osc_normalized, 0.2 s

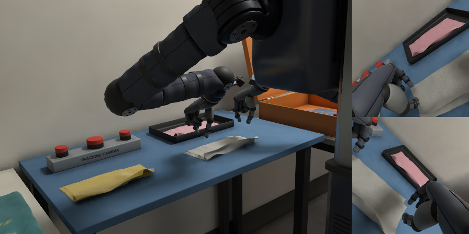R 408 -122 81, 4 0 -100, 97 24 4, 11, tips 15 29 124, 15 65 125, 7 43 74, -10 40 65, -21 39 59. L 396 77 79, 3 0 -100, -99 -12 -3, 16, tips 15 -25 124, 15 -69 125, 6 -44 75, -10 -40 66, -21 -39 59. Base. Camera -507 734 441, 82 -51 -26, -54 -84 -6

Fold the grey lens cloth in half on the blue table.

[0.000, 0.000, 0.000, 0.000, 0.000, 0.000, 0.66, 0.000, 0.000, 0.000, 0.000, 0.000, 0.000, 0.000, 0.000, 0.000, 0.000, 0.000, 0.000, 0.000, 0.000, 0.000, 0.000, 0.000, 0.000, 0.000, 0.000, 0.000, 0.64, 0.000, 0.000, 0.000, 0.000, 0.000, 0.000, 0.000, 0.000, 0.000, 0.000, 0.000, 0.000, 0.000, 0.000, 0.000, 0.000, 0.000, 0.000]
